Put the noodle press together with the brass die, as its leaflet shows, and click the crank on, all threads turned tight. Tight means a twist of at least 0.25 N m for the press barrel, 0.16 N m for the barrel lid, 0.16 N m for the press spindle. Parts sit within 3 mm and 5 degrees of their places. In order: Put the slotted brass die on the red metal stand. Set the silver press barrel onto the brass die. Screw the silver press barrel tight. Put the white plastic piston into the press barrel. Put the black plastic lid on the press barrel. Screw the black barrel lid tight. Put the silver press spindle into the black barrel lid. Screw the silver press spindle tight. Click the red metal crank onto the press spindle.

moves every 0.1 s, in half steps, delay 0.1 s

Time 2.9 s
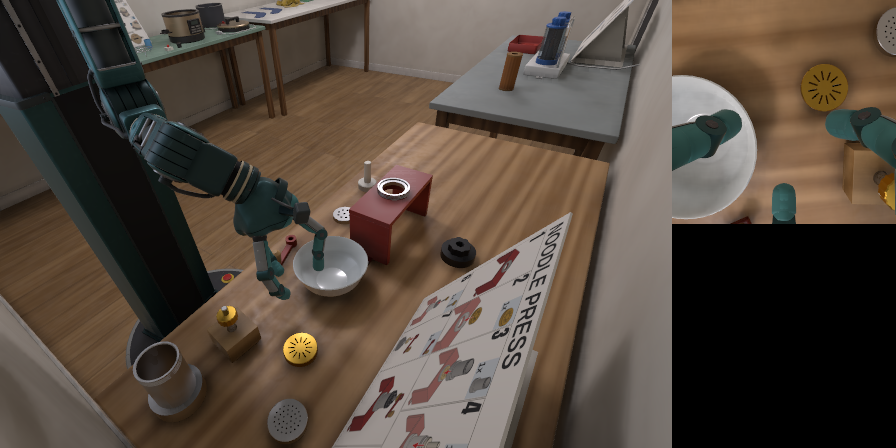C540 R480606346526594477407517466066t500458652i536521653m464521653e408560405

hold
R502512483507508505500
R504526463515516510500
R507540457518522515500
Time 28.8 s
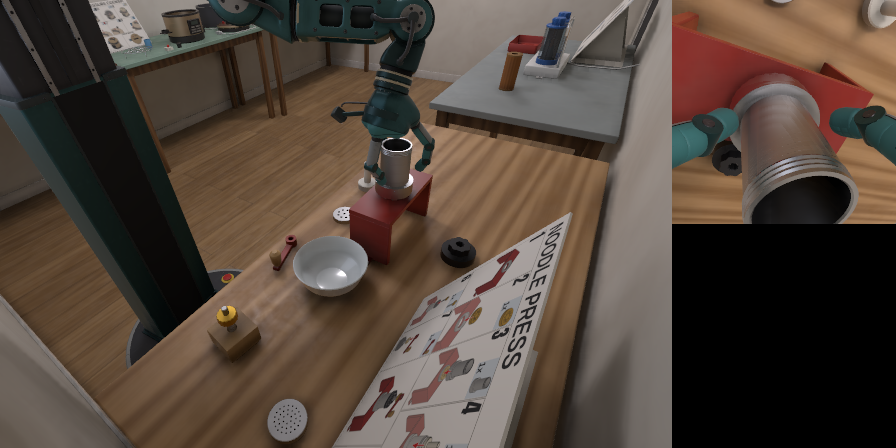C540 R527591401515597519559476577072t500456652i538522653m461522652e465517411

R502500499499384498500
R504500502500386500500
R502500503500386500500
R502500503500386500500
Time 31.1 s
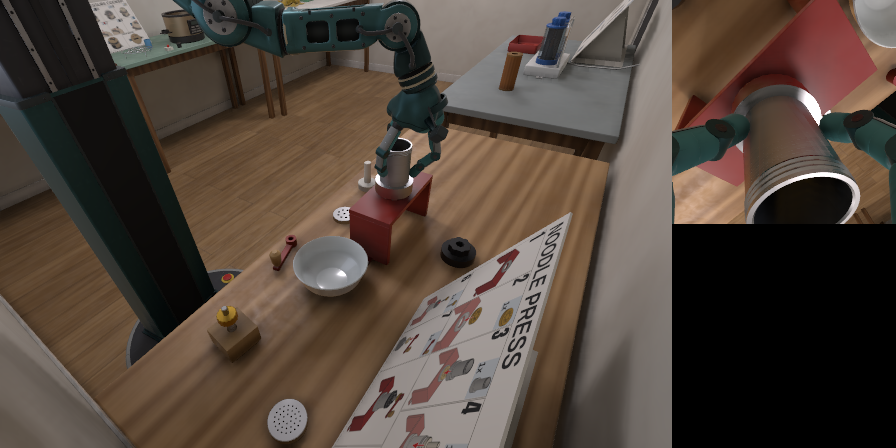C540 R527591401477597507407476528053t500465652i531518652m470517652e459524411

R499498498500526500500m519489492
R496500498501570502500
R496500498501602502500
R496500498500612500500
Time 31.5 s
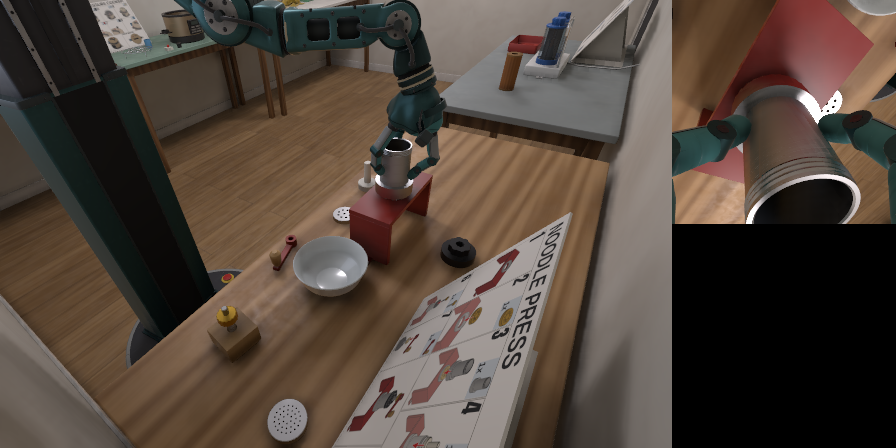C540 R527591401482597517429476566053t500466652i531518652m471517652e460523411

R495500499500612500500
R496500500501612502500
R497500502501612502500
R495500503501612502500
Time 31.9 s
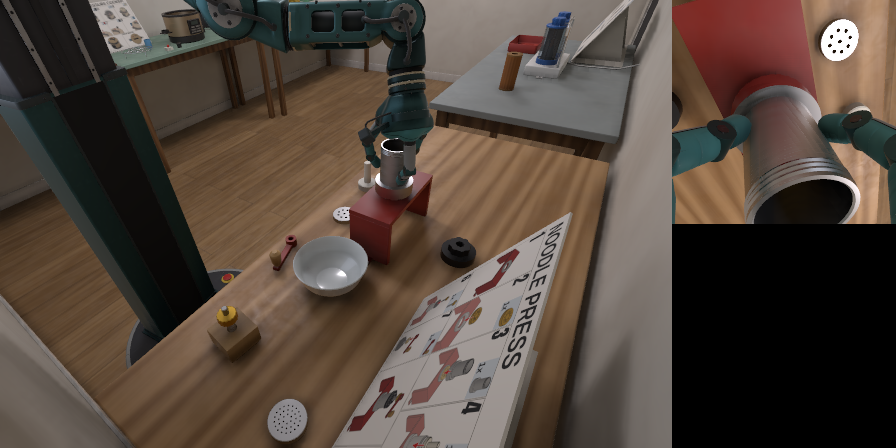C540 R527591401498597524492476597053t500466652i531518652m471517652e461522412

R496498505500612500500
R498500504501614502500
R499500505503612501500
R499498505502612499500
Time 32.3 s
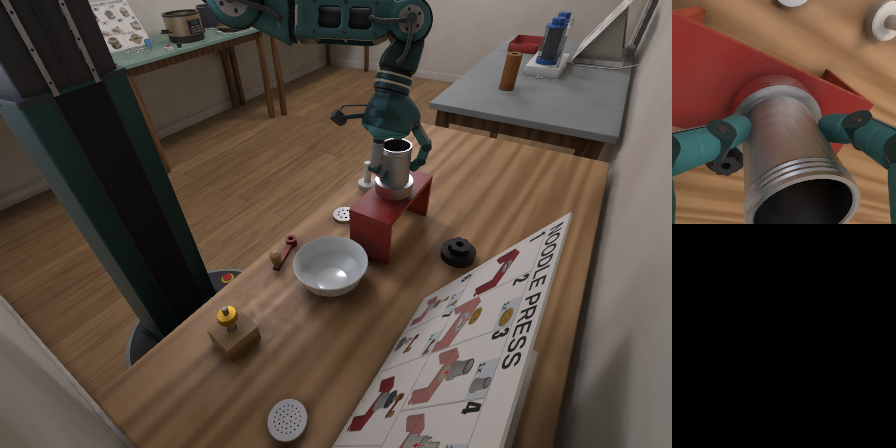C540 R527591401517597517568476569053t500466652i531518652m471517652e464518411

R501500506502612499500
R501500506502612499500
R503498505502612499500
R503500505502614499500i479490492
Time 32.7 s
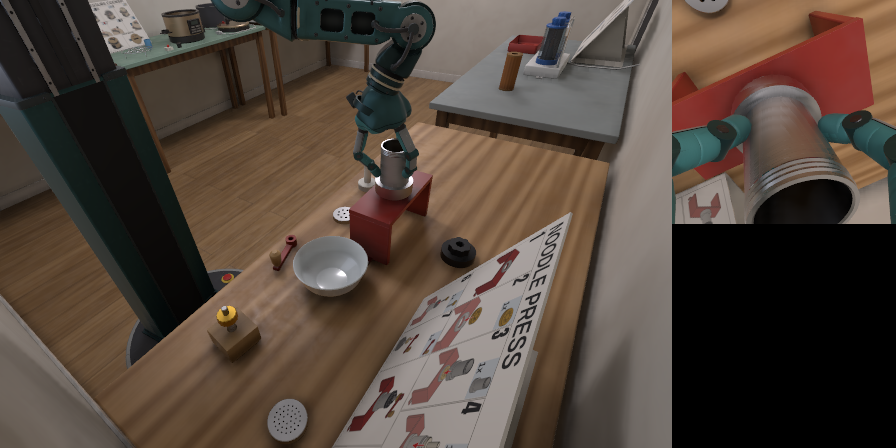C540 R526591401524597498597476495053t500466652i531518652m470517652e466515410

R505500504500614500500i479490492
R505500504499612498500i479490492
R506500503499612498500i479490492
R505500501501612497500i479490493m519490493
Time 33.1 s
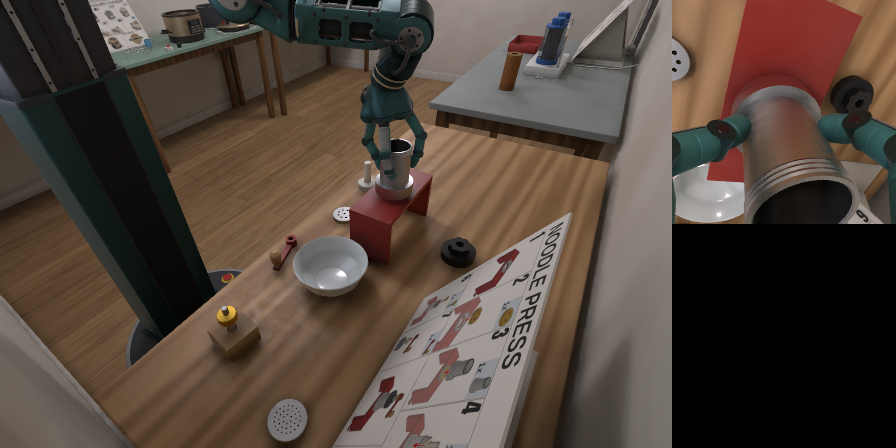C540 R527591402514597480560476424053t500466652i531518652m470517652e466516409

R507500500501612497500i479490493
R506500499499612498500i479490492m520489492
R506500499500614500500i479490492m520489492
R505500497500614500500i479490492m520489492
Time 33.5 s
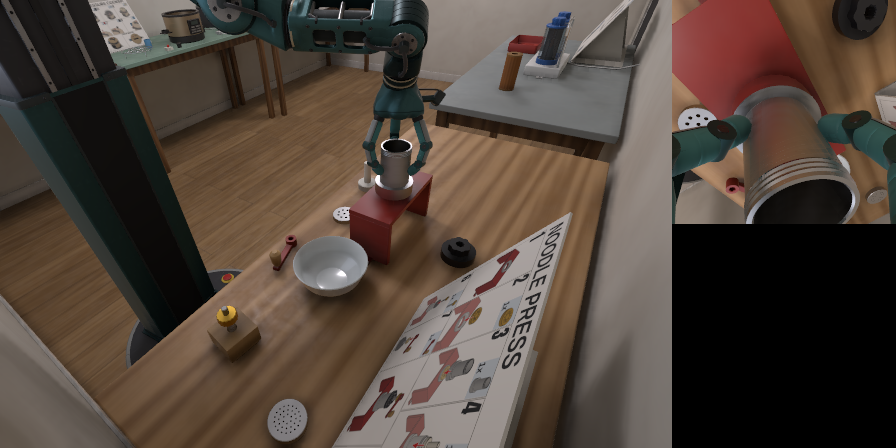C540 R527591402495597476482476405053t500466652i530518652m470517652e463519409

R504500495497612499500i479490492m520489492
R502500496497610499500i479491492m520490492
R502500496499612498500i479491492
R500500496500612500500i479491492m520490492
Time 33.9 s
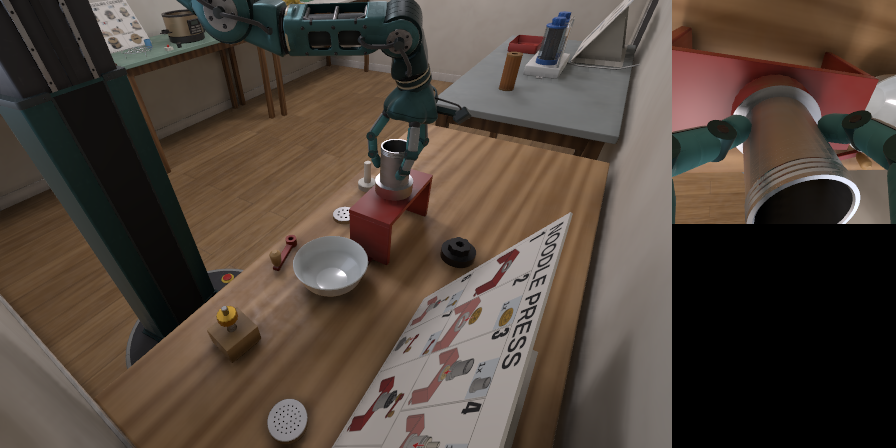C540 R527592402479597488416476451053t500466652i530518652m470517652e460523410

R501500497500588500500i479491492m520490492
R500500500500542500500t500516495i479491492m520490492
R500498500498510501500i479491492m520490492
Ri478491492m520490492
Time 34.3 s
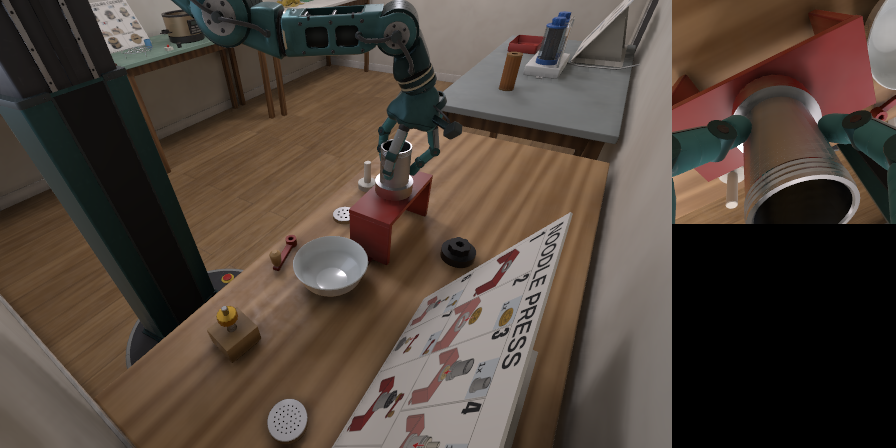C540 R528592401476597500403476498052t500466652i531518652m470517652e459524410

Ri478491492m520490492
R500500500500498500500t500508498i489495497m510495497
Rt500499500i499500500m501500500
R500498500500494500500i501500500m499500500
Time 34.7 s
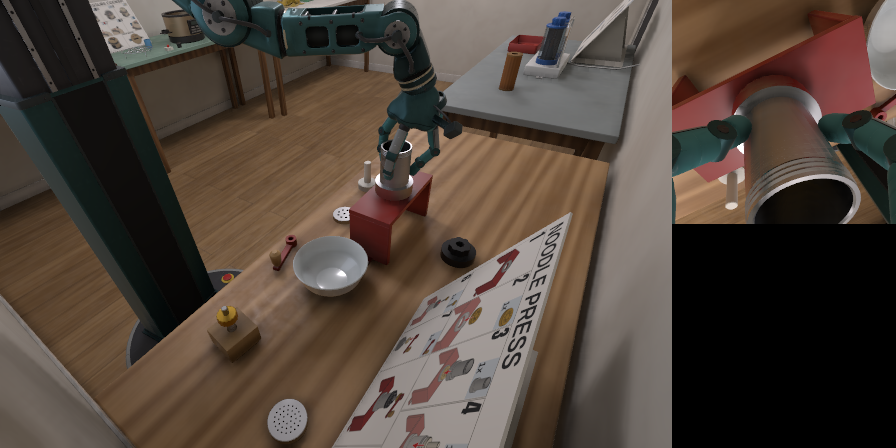C540 R528592401476597499403476497053t500466652i531518653m470517652e459524411

R500500500501488502500t500499500i501501500m499501500
R498500501501474502500t500498500i501501500m499501500
R497500502500454500500t500497500i502501500m498501500
R497500502500432500500t500492500i506503500m493504500
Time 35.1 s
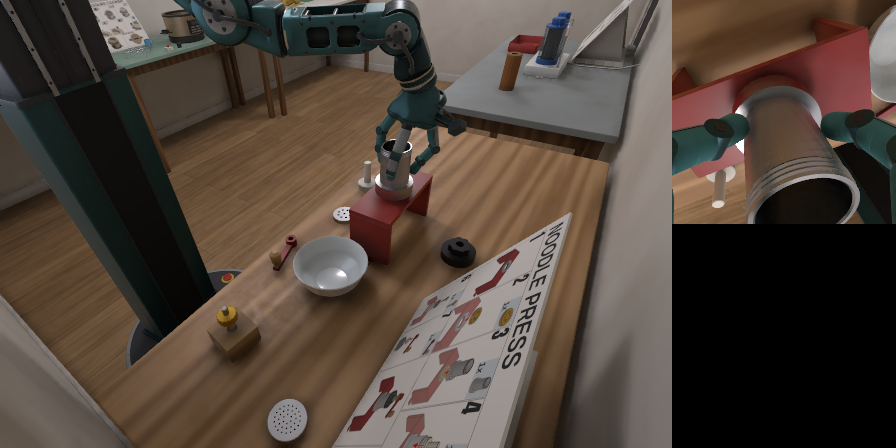C540 R527591402477597494406476477059t500463652i533519653m467519653e459524410

R497500502500410500500
R499500503500396500500m496503500
R499502503500392500500
R498500501500392500500
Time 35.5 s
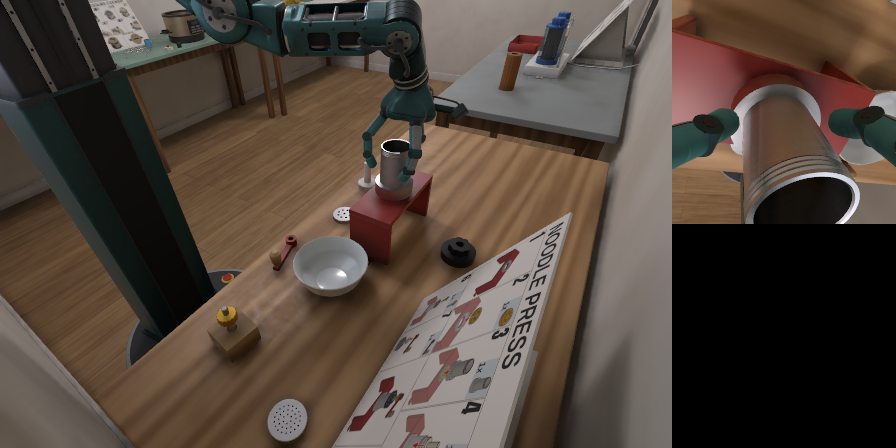C540 R527592402485597481438476425071t500456652i538522653m462522653e460523410

R497498499500392500500
R497500499501392502500
R497500499501392502500
R497498499500392500500
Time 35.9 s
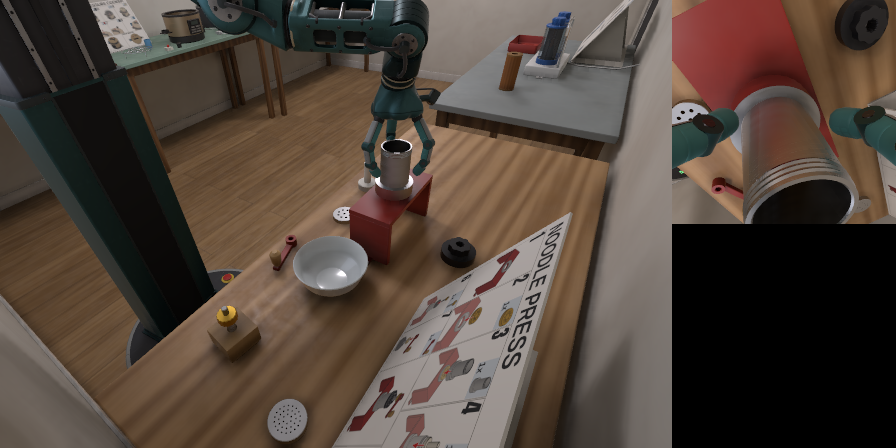C540 R527592402505597476522476406072t500456652i538522653m462522653e464518409

R497498499500392500500
R496500498500394500500
R498500497500394500500
R499500498500392500500
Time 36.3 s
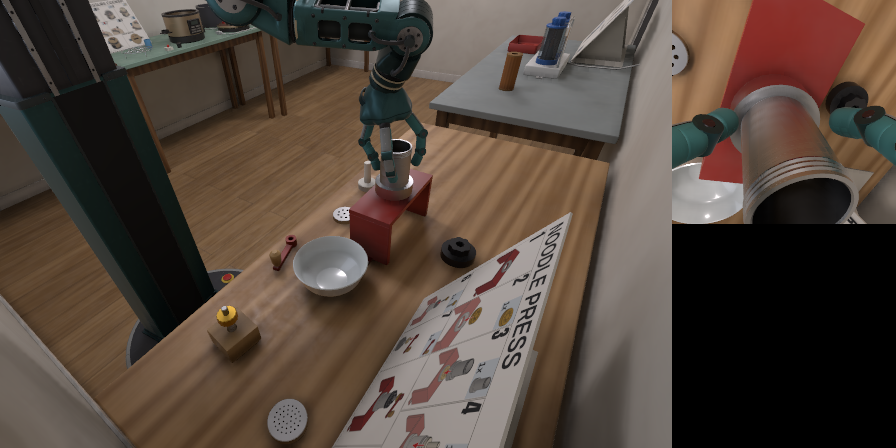C540 R527592401521597488584475451072t500456652i538522653m462522653e466516409

R502500499500392500500
R501500497498392501500
R501498497498392501500
R500500500500392500500
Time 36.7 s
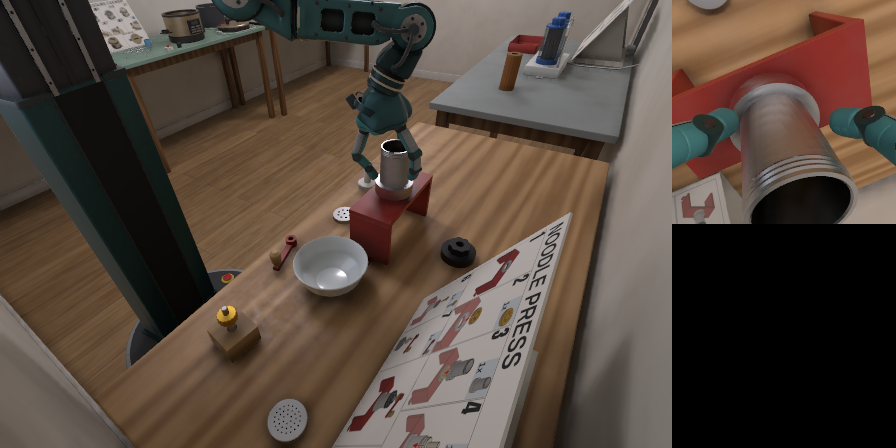C540 R527592401524597504595475518072t500456652i538522653m462522653e466515410

R500500500500392500500
R502500499500392500500
R503500498498392501500
R502500499498392501500
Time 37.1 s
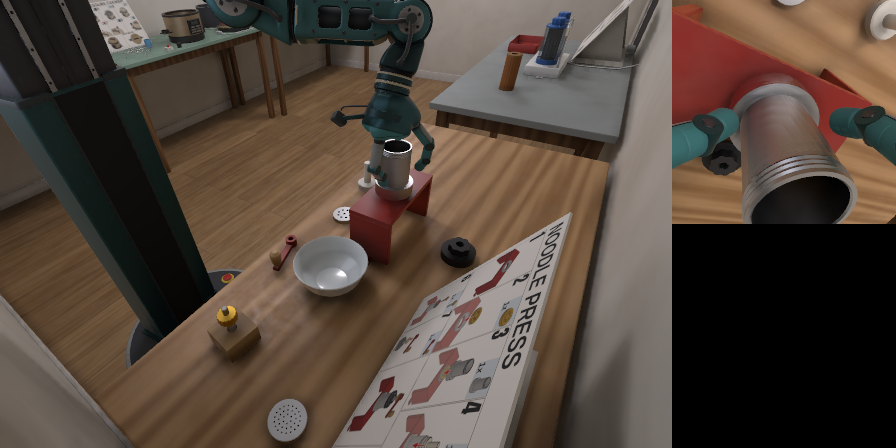C540 R527592401511597522543476587072t500456652i538522653m462522653e464518411

R503500501500392500500
R503500501500392500500
R503500501500392500500
R503500501500392500500
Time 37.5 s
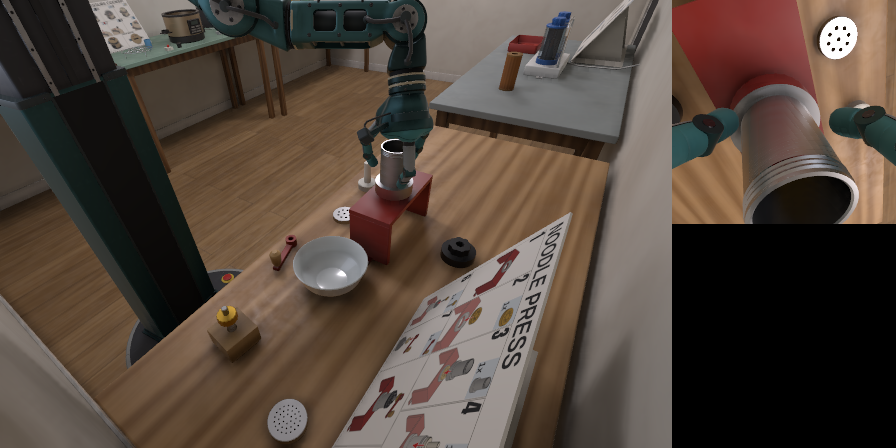C540 R527591401493597523475476594072t500456652i538522653m462522653e462521412

R501500502500392500500
R501500502499418498500
R502500499499462498500
R499500498502490499500
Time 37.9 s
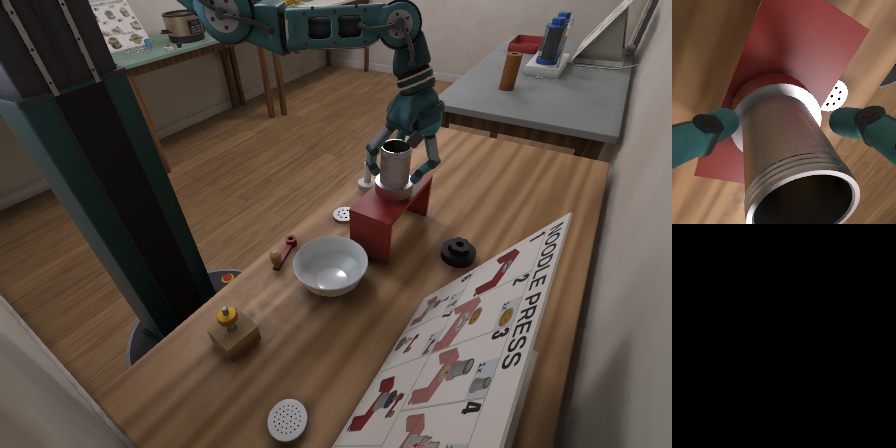C540 R528591401481597514422476558072t500456652i538522653m462522653e460523412

hold
hold
Rt500505500i495497500m505497500
hold
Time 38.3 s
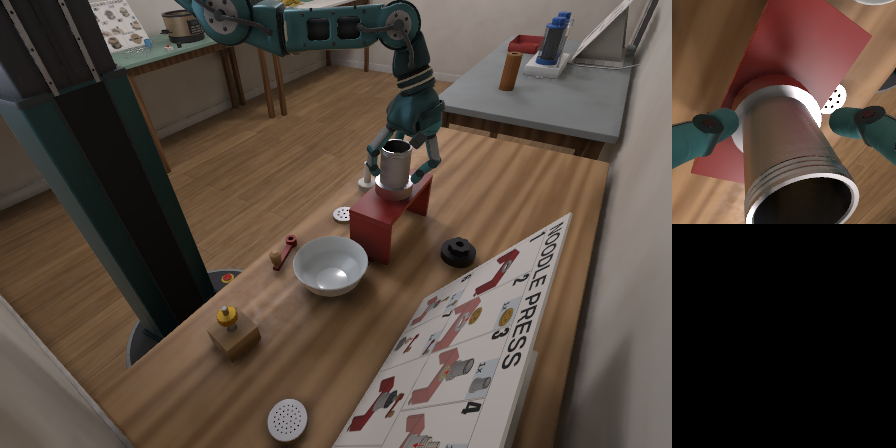C540 R527591401481597514421476556071t500456652i538522653m462522653e460524411

Rt500505500
Rt500505500i495497500m505497500
Rt500505500i495497500m505497500
Rt500505500i495497500m505497500
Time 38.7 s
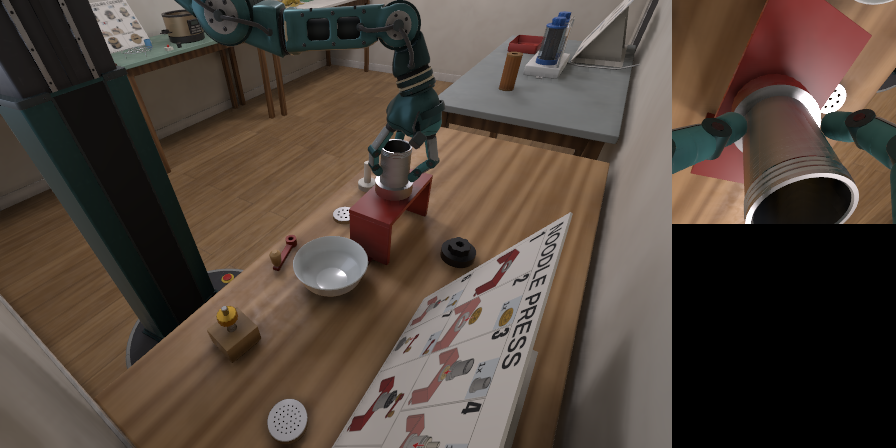C540 R527591401481597514421476557057t500463652i532519653m468519653e459524411

Rt500501500i498499499m502499499
Rt500508497i489494496m511494496
Rt500515495i481489492m519489492
Rt500519493i476486489m524486489
R500500500500526500500
R497500499500570500500
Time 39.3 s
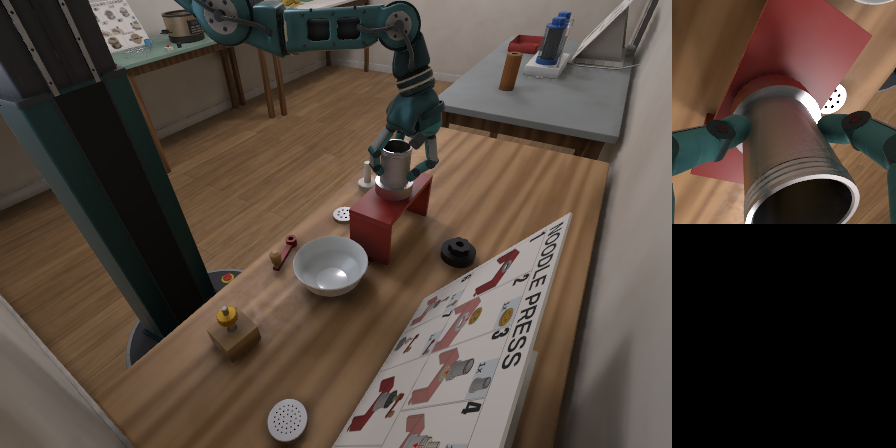C540 R527592401481597514421476557053t500466652i530517652m470517652e459524411

R496500500501602502500
R496500500501612502500
R496500500501614502500
R497498502501614502500
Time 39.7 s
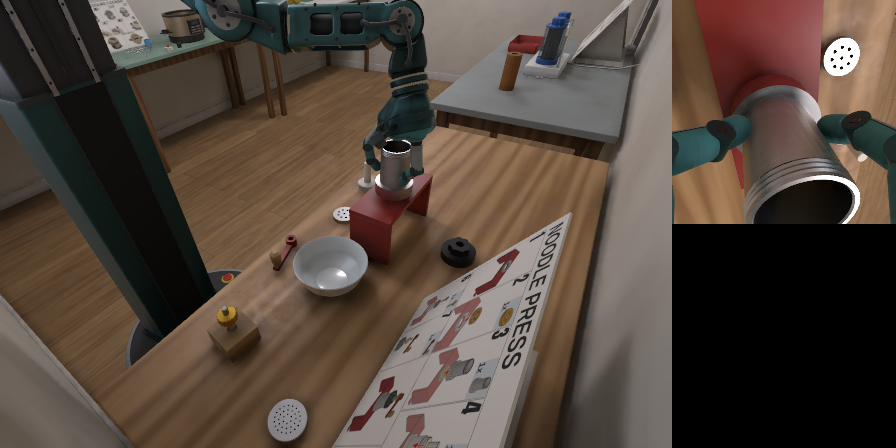C540 R527592401494597524473476593052t500466652i530517652m470517652e461522412

R497500502501614502500
R498500504501612502500
R498498504500614500500
R499498505500614500500
